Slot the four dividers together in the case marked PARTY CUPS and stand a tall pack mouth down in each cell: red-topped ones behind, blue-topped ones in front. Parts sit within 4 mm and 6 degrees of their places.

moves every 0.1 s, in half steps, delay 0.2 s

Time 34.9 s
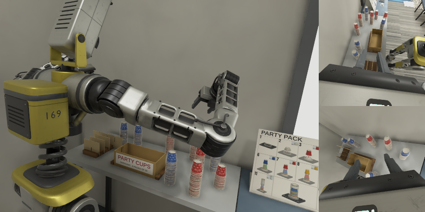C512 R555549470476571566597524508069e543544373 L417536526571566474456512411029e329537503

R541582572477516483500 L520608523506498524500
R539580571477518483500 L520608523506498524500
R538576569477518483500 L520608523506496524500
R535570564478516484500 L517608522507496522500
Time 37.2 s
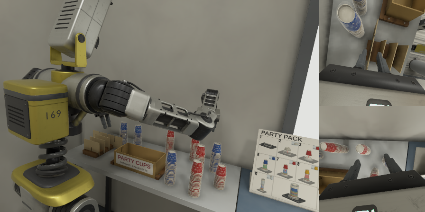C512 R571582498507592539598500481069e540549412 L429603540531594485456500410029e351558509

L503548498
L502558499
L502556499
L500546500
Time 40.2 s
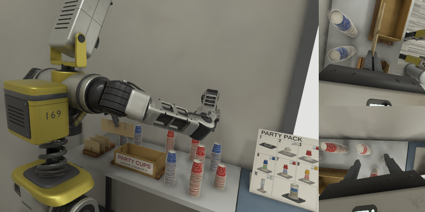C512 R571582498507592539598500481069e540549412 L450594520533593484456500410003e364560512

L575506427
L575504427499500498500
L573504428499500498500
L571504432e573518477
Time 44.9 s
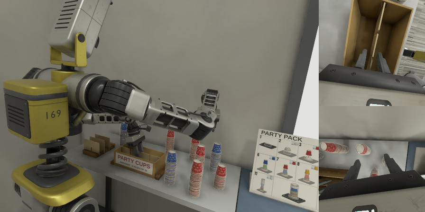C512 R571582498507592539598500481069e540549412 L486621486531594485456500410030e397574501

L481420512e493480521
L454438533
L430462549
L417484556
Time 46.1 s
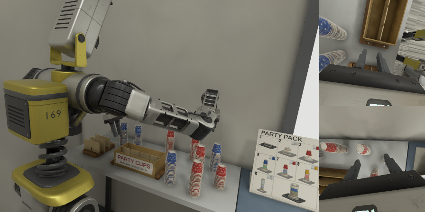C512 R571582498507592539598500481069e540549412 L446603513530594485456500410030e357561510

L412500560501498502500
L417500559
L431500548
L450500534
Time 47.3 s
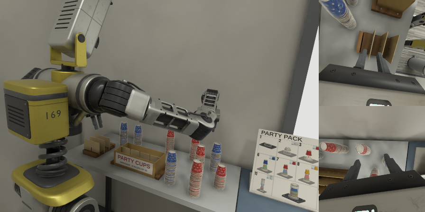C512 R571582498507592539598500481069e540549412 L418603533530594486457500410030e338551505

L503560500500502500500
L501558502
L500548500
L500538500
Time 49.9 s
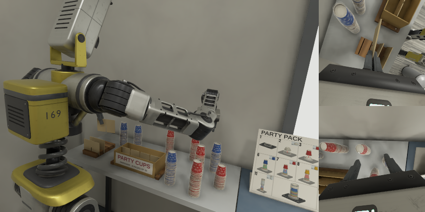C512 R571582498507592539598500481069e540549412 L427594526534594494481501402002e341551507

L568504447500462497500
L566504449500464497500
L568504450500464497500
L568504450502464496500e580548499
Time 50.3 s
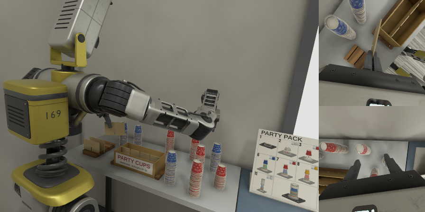C512 R571582498507592539598500481069e540549412 L442594515536593505509502400002e352559509

L566504449502464496500
L566504449500462497500
L566504449500462497500
L566504449500464497500e596520487
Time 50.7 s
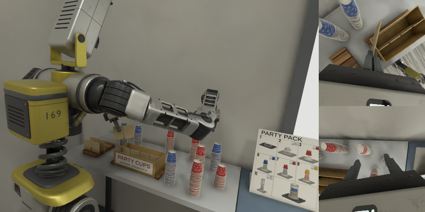C512 R571582498507592539598500481069e540549412 L455595505536592514532503405002e366567509

L565504447500464497500e594494498
L565504447500464497500e596474504
L565504450500464497500e600466501
L565504450500464497500e600460496
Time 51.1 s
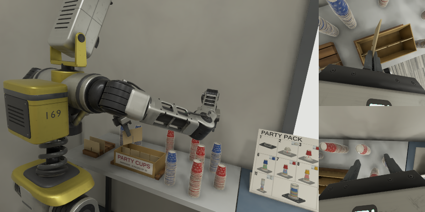C512 R571582498507592539598500481069e540549412 L472596493531591526559502420002e392569507

L564504448500462497500e600456486
L564502448499462496500e600454476
L562502449501466494500e591458467
L556504452500470497500e582460462
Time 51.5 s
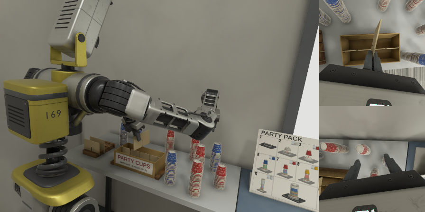C512 R571582498507592539598500481069e540549412 L486597482525591534579501439002e414560504

L543502464500476497500e563464467
L527502476500484497500e541472478
L513500490499492498500e520484490
hold
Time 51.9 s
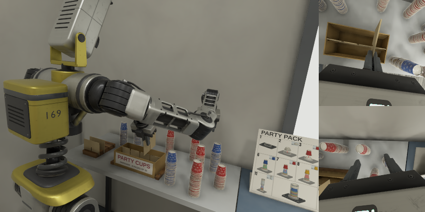C512 R571582498507592539598500481069e540549412 L495598474520590539589500455002e428552498

L500500500
hold
L499502498
L497510500
L496518501e500496503
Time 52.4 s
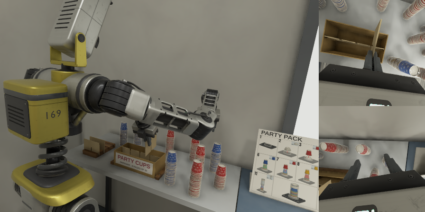C512 R571582498507592539598500481069e540549412 L496598474520590539590500456002e429551497

L497522500e502490503
L498520497e503494500
L499520496498500501500e502500499
L499522498497500502500
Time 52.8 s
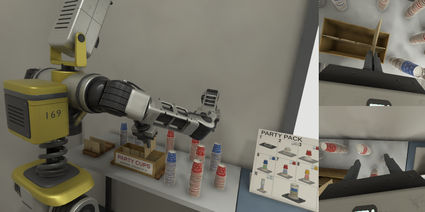C512 R571582498507592539598500481069e540549412 L495602474519590539590500456002e429551498

L501526502492500503500
L501534504486500505500
L502540506485500507500
L502544506489500506500
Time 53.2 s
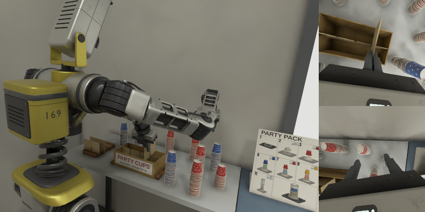C512 R571582498507592539598500481069e540549412 L495607473517592536590500456002e428553498

L501548502495500504500
L500548500498500501500
L500540500
L500528500
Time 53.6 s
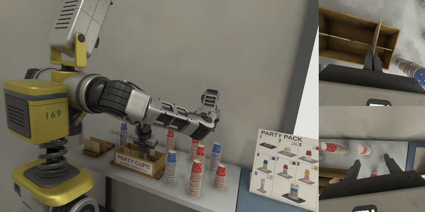C512 R571582498507592539598500481069e540549412 L495615474514595529590500456002e427556497

L500518500
L500510500
L500504500
hold
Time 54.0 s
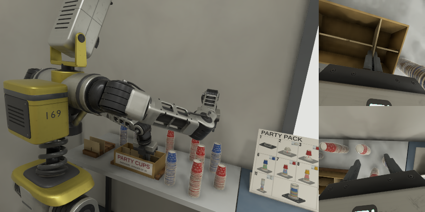C512 R571582498507592539598500481069e540549412 L496622474514595529590500456002e427559495

hold
L500504500500500500528
hold
hold
hold
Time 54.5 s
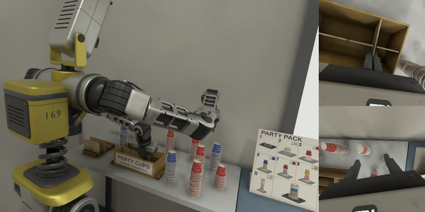C512 R571582498507592539598500481069e540549412 L495623474514595529590501456030e427559495

L500488500
L500472500
L500450500500504500500
L500428500500512500500
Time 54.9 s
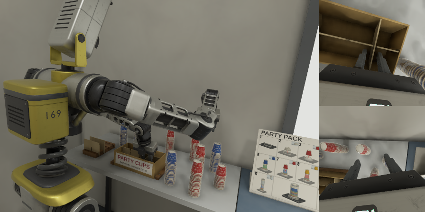C512 R571582498507592539598500481069e540549412 L496621474514595529590500456030e427559495

L492422506500522500500
L477438516498532501500
L456462529498538501500
L438482538500538500500
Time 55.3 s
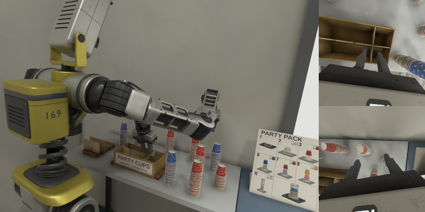C512 R571582498507592539598500481069e540549412 L493605476518595527582500442030e424551502

L427496543500538500500
L424500546500538500500
L424500546500538500500
L423500547500538503500
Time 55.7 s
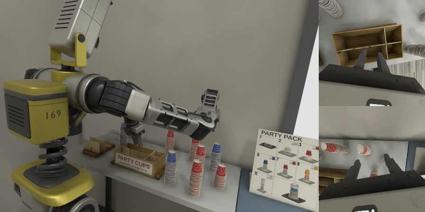C512 R571582498507592539598500481069e540549412 L479603485526594520562500421030e405547515

L423500547500538503500
L424500546500538500500
L424500546500538500500
L421500546498538501500e392468500
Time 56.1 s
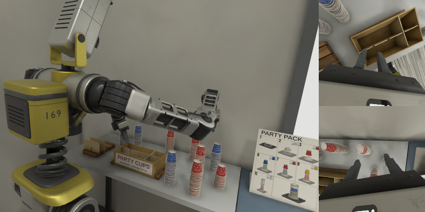C512 R571582498507592539598500481069e540549412 L464603493529595513540500408030e388544520

L421500546498538501500e395466492
L423500547500540500500e401470483
L423500547501540502500
L421500546501538502500
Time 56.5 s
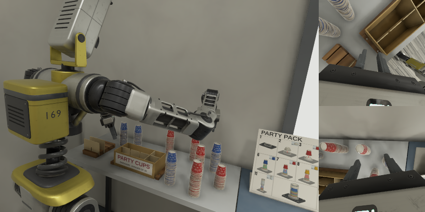C512 R571582498507592539598500481069e540549412 L447603503532595504513500401030e364538520

L421500546500538500500
L421500546500540500500
L423500544500538500500
L426500545500536500500
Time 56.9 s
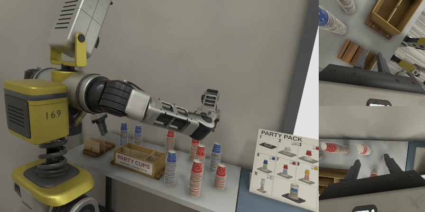C512 R571582498507592539598500481069e540549412 L428603514531595494480500402030e341532512

L435500537501532502500
L454500525501524502500
L474500515500514500500
L489500506500506500500
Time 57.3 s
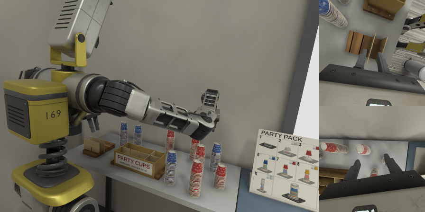C512 R571582498507592539598500481069e540549412 L414602522529595487459500409030e332531506

hold
L500500500
hold
L501508502
L501522502
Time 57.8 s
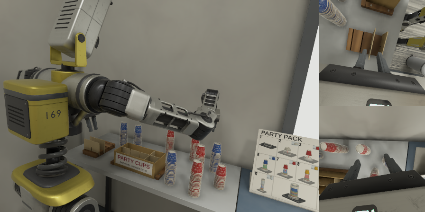C512 R571582498507592539598500481069e540549412 L413602523529595486456500410030e332530506

L501540502
L503556500
L502560499500500503500e521512514
L500552500
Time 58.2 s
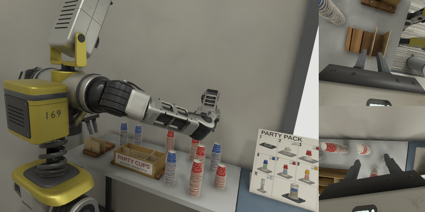C512 R571582498507592539598500481069e540549412 L413609523529595486456500410030e333532507

L500540503
L497534500
L499522498
hold
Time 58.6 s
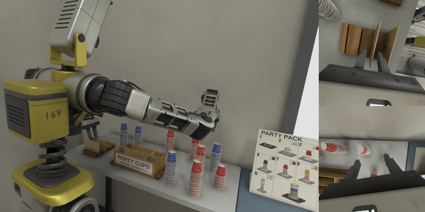C512 R571582498507592539598500481069e540549412 L413620523528595486456499410030e337535509

hold
L501500502502500499470
hold
L500500500
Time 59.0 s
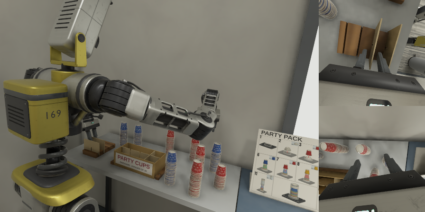C512 R571582498507592539598500481069e540549412 L413621523528595486456500410023e337536509

hold
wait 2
L500484500
L500466500
L500448500
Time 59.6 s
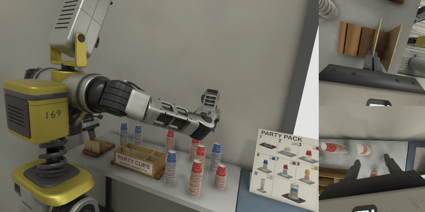C512 R571582498507592539598500481069e540549412 L413621523528595486456500410002e337535509

L502434499
L500416500498498501500
L502408499497494500500
L511422494499482498500
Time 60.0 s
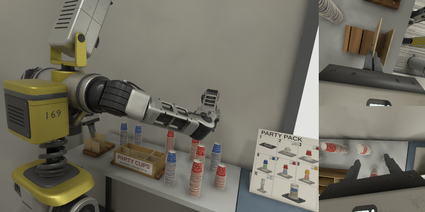C512 R571582498507592539598500481069e540549412 L413609523528595487457500410002e333531507

L521446488500472497500
L538474478500466497500
L552494470500464497500
L560502464502464496500e535500526
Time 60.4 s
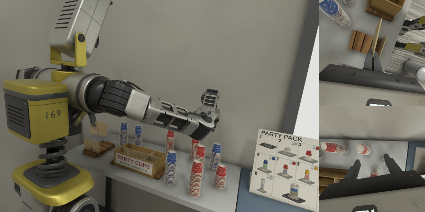C512 R571582498507592539598500481069e540549412 L416594521531595491471501404002e332529506

L562504462502464496500
L562504462502464496500
L561504461500462497500
L559504462499462496500
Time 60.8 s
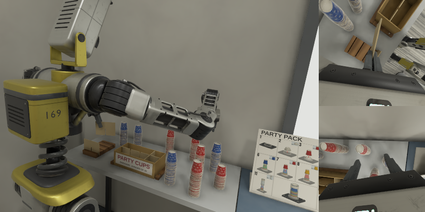C512 R571582498507592539598500481069e540548412 L429594514534594501497502400002e341530512

L560504464499464496500
L559504462500464497500
L559504462500462497500
L559504462500462497500e596520519
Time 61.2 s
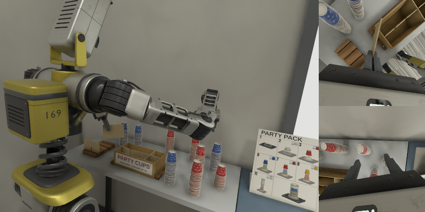C512 R571582498507592539598500481069e540549412 L440595506535593509521502402002e352533517

L560504464502464496500e601518513
L559504462502464496500
L558504460500462497500
L556504462500462497500
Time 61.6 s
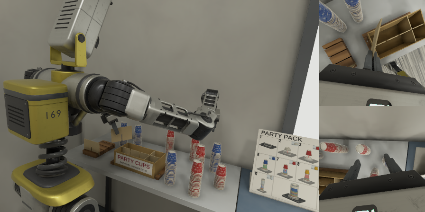C512 R571582498507592539598500481069e540549412 L455596497533592521550502413002e378539522

L557504463500464497500
L559504462500464497500
L558504460502464496500
L555504463502466496500
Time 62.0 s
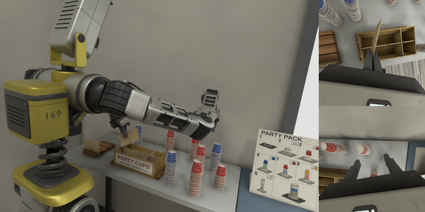C512 R571582498507592539598500481069e540549412 L466597490528592529569501428002e394544519

L550504466500470497500
L538504473500476497500
L524502482500484497500
L511500491500492500500
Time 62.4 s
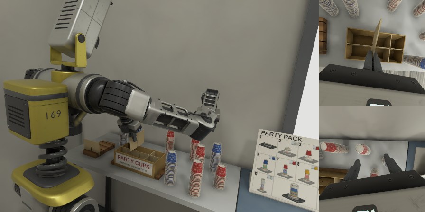C512 R571582498507592539598500481069e540549412 L479598481521591536587500450002e415549509

L505500496500498500500
hold
hold
L500510503
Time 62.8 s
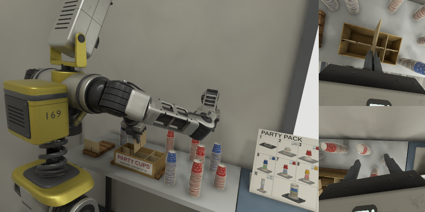C512 R571582498507592539598500481069e540549412 L482598480519590538589500455002e418549508

L499520506
L498522501
L498520497
L499522496498500501500
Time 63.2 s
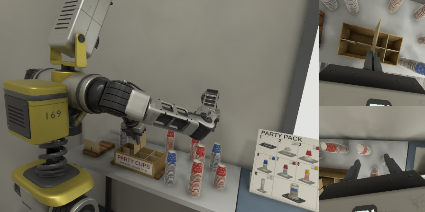C512 R571582498507592539598500481069e540549412 L482600480520590538589500455002e417550508

L499522498497500502500
L501526502491500505500
L501532504488500507500
L502540503488500507500e494508499
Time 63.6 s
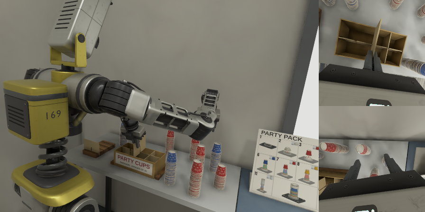C512 R571582498507592539598500481069e540549412 L481605480518591536589500455002e416553507

L502544503489500506500
L501548502492500503500
L500548503
L500538503
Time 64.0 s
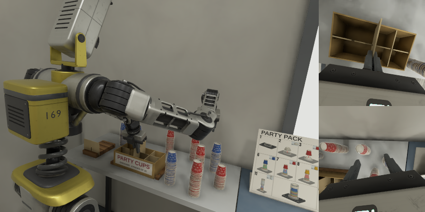C512 R571582498507592539598500481069e540549412 L482614480514595528589501455002e415556506

L500528500
L502518499
L502510499
hold
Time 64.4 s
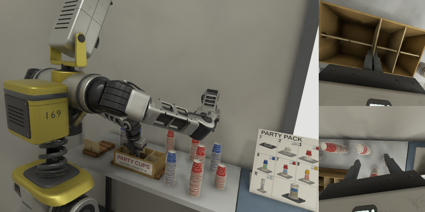C512 R571582498507592539598500481069e540549412 L482622481514595528589500455002e415559505

hold
L499504498498500501528
hold
hold
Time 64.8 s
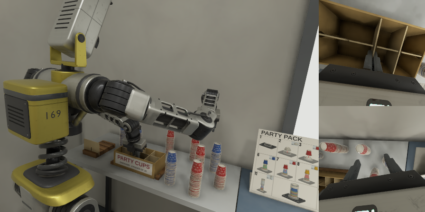C512 R571582498507592539598500481069e540549412 L482622481514595528589500455002e415559505

hold
L500496500
L498480501
L498462501500502500500
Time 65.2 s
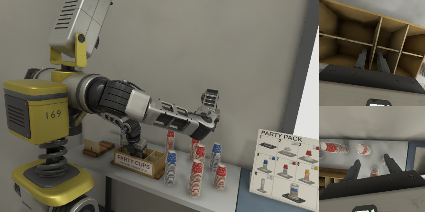C512 R571582498507592539598500481069e540549412 L482623480514595528589500455030e415559504

L501442502500510500500
L501428502500518500500
L491432505500526500500
L476448511500534500500
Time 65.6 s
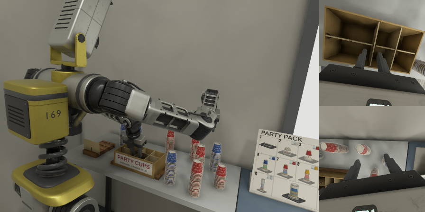C512 R571582498507592539598500481069e540549412 L482615481514595527588500452030e415556506

L457470520500538500500
L442486527500538500500
L434496529500538500500
L432498530500538500500
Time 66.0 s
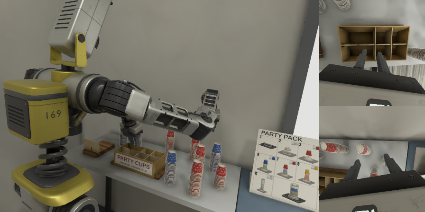C512 R571582498507592539598500481069e540549412 L475603484522595522571500430030e403548515

L430500531500538500500
L429500532500538500500
L429500532498536501500e399470510
L430500531498536501500e398468503
